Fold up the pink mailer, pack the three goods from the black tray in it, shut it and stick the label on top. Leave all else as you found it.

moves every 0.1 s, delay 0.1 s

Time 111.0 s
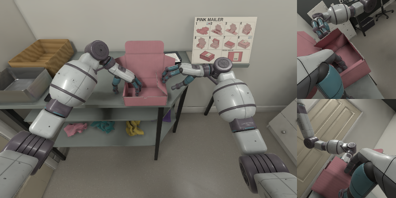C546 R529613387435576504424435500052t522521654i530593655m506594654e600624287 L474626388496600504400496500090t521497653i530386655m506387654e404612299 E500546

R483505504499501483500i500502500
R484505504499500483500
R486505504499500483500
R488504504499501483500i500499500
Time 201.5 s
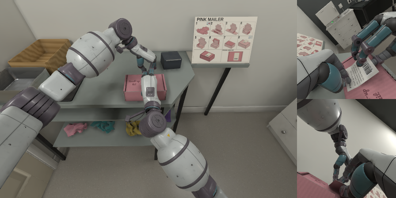C546 R503605384502542591501409542027t522532653i530579655m505580654e577652248 L501610407498600504400498495000t517439649i530441652m505435654e413583320 E500546

R501502493t500504500 Lt504499499i501500500m500503499
R501503487 Lt503506501i501495502m500500501
R501503480t500502500 Lt502508502i501493503m500498502
R502501476t499502501e508503482 Lt501508502i501493503m499498502
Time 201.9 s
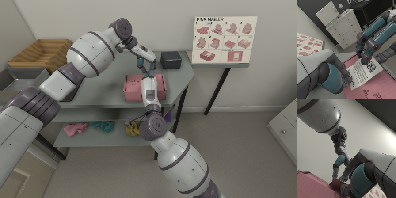C546 R503606378502542591501409542023t522536653i530579655m505580654e578653243 L501610406498600504400498495000t517441649i531441652m504436654e413583320 E500546

R504499474e511502483 Lt501508502i502493503m499497502
R515495478495500500500 L500500501
R533487486488499500500e534491503 L500493501t500508502i502493503m499496503
R548480495483498500500e549480520 L501488498
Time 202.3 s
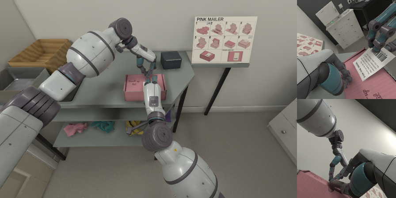C546 R511603368502550587501413549022t521537654i530579655m505580654e587652239 L501609406498600504400498495000t518447650i533434655m503433656e413582320 E500546

R553479501481497499500e554473529 L502486491t501498499i500502499m500501499
R552480506481497499500t500499499e553468532 L501490483t502492498i499506497m501503498e488499496
R551480510481498500500e550464534 L500497477t503491498i498506497m501504498e484504492
R547481512482498500500e544463531 L500502478i498504498m501504498
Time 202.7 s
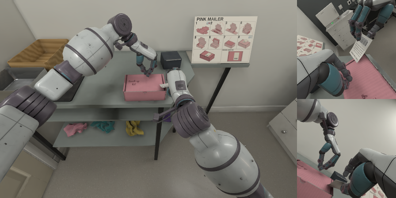C546 R533596370499571570498430571022t521537653i530579655m505580654e610639252 L501604400498600504400498495000t519445649i533437654m504435655e408582318 E500546

R540485512484498500500e535467525 L500505487t501500501i499500500m501501500
R529490509489499500500e524476518 L500506496t501504502i500498501m501500500
R514496504e510489508 L500511499t501503501
L500513500
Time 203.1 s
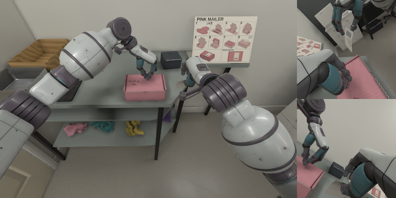C546 R546592372497582558497442582023t521536653i530579655m505580654e621628259 L501607396498600504400498495000t519447651i532434655m505435655e406585316 E500546

R499499500500500500500 L500511500i499501500
R499500500 L500506500t502491497i499507497m501504498
L500500500t502485494i499511495m501506497
Rt500499501 L500495500t502491497i499506497m501504498
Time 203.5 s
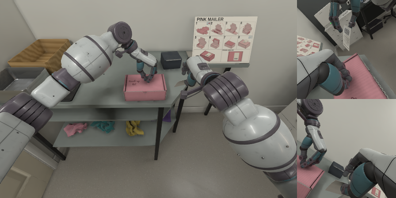C546 R546592373497582558497442582023t521536653i530579655m505580654e621628259 L501610396498600504400498495000t519445650i532437654m505436654e406586316 E500546

L500487499t501499500i499500500m500501500
L500485493t500503501i499498501m500499500
Rt501500500 L501489482
L501496477
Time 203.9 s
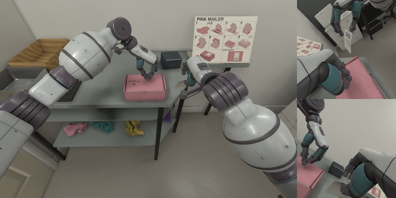C546 R546592373497582558497442582024t521535654i530579655m505580654e621628259 L502605393498600504400498495000t519447651i532434655m505435654e404585315 E500546

Rt501501500 L501502480m500501500
L500506487
L500508494
Rt500500499 L500508499i500501500
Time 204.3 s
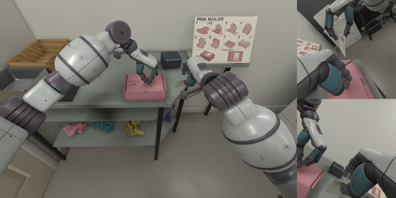C546 R546592373497582558497442582023t522536654i530579655m505580654e621628259 L502606386498600504400498495000t519448651i532435655m505435655e401588313 E500546

L500511500t500500501
L500512500i499501500
L500508500t500499500
Rt499500500 L500504500
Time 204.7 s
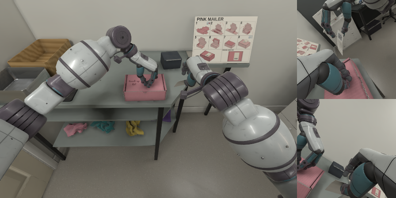C546 R546591373497582558497442582023t522536653i530579655m505580654e621628259 L502610386498600504400498496000t519448652i531435655m505435655e401589312 E500546

Lt501499500i500501500
L500504501
hold
Rt500500501
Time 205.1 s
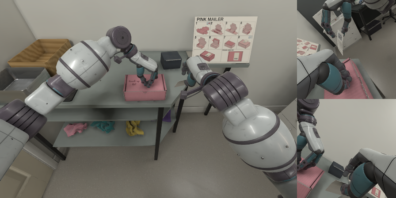C546 R546592373497582558497442582023t521536653i530579655m505580654e621628259 L502610386498600504400498496000t519448652i531436655m505436655e402589312 E500546

hold
hold
R500501502t500501500
hold
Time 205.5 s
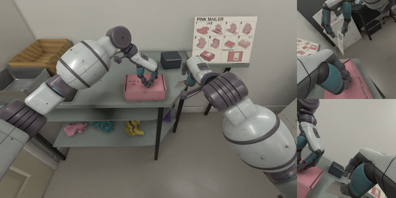C546 R546592373497582558497442582023t521536654i530579655m505580654e621628259 L502610386498600504400498496000t519448652i531436655m505436655e402589312 E500546

hold
R500500500
hold
hold
hold
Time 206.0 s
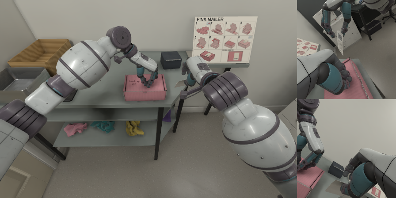C546 R546592373497582558497442582023t521536654i530579655m505580654e621628259 L502610386498600504400498496000t519448652i531436655m505436655e402589312 E500546

Rt500501500i500498500m500498500
Ri500495500m500495500
Ri500495500
Ri500495500m500495500
Ri500495500m500495500
Ri500495500m500495500
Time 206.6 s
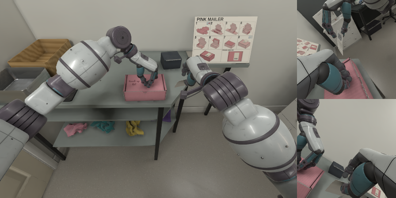C546 R546592373497582558497442582016t521537654i530573655m505574655e621628259 L502610386498600504400498496000t519448652i531436655m505436655e402589312 E500546

Ri500494500m500495500
Ri500494500m500495500
Ri500495500m500495500
Rt500506499i500499499m500500499
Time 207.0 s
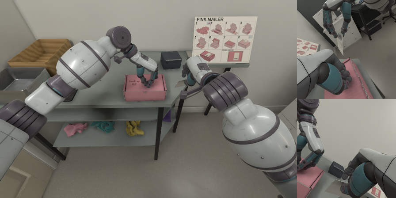C546 R546592373497582558497442582009t521537654i530566655m505567655e621628259 L502610386498600504400498496000t519448652i531436655m505436655e402589312 E500546

Rt501509498i500498498m501500499
Rt501513496i500496497m501500498
Rm500498499
Rt500505498
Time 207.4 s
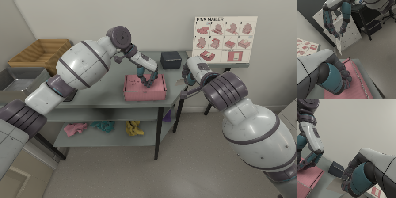C546 R546592373497582558497442582000t522546651i530563653m506567653e621628259 L502610386498600504400498496000t519448652i531436655m505436655e402589312 E500546

Rt500504499i499497499
hold
Ri500496499
Rt501505499i500496499
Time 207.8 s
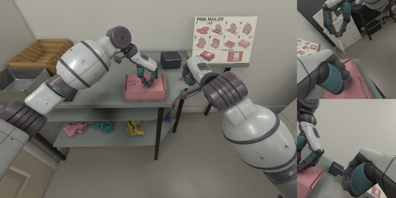C546 R546592373497582558497442582000t522546651i529563653m506566653e621628259 L502610386498600504400498496000t519448652i531436655m505436655e402589312 E500546

Rm500498500
Rt501506499 L499500501
Rt501507498i500495498m501497499 L496488502
R497497502501500500500 L490477505e495485505
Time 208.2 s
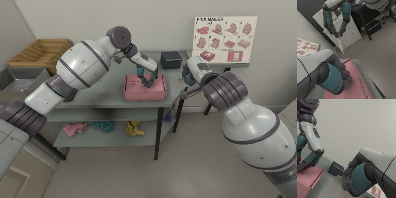C546 R546592373497582558497442582000t522546652i530563653m505566654e621628259 L502610386498600504400498496000t519448652i531435655m505435655e401588312 E500546

R487488507507500500500m500497499 L479473511
R475483512513500500500m500497499 L469478518i500501499
R465488515515500500500 L464485523
R460496516516500501500t500507498e463521501 L462491525
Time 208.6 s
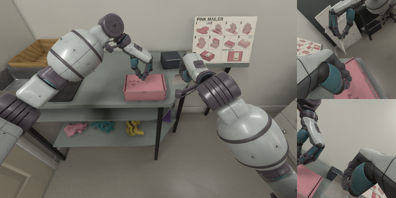C546 R539586377497574567497433574000t522547652i530563653m506565654e612633263 L492599392498600504400498495000t519448652i532435655m505435655e398582314 E500546

R458504516517500501500e460524494 L462495525
R458509514517500501500e457526489 L466497523
R457513512517500501500e454527484 L475498517
R457516510516500501500e452525482 L484499511
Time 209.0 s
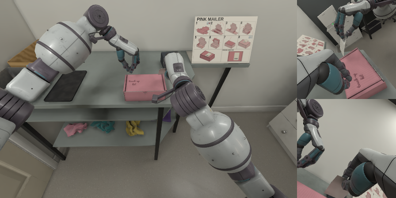C546 R521587384497556583498417556000t522547652i530563653m506565654e594643259 L476597403498600503400499496000t519448652i532435655m505435655e396578314 E500546

R457518508512500501500 L493500505
R462517506508499500500
R479511503 Li499502500
R494504501 Lt501499500
